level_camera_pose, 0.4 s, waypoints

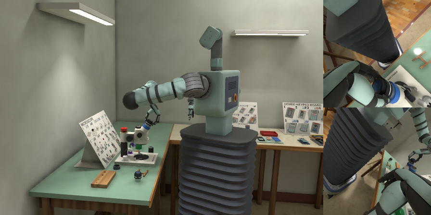R 222 410 1926, 0 100 0, -36 0 -93, 59, tips 12 -10 103, 12 88 104, 5 37 62. L -63 371 1597, -49 87 4, -87 -49 5, 32, tips 13 -16 104, 20 -61 105, 6 -60 105. Base. Camera 631, 0 17 98, 100 -2 0
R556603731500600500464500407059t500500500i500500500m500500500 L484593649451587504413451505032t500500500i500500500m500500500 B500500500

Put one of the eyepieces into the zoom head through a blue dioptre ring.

R556603732500600500464500407059i500501500m500501502 L484593649450586503414450505037t500503500i500497500m500497500
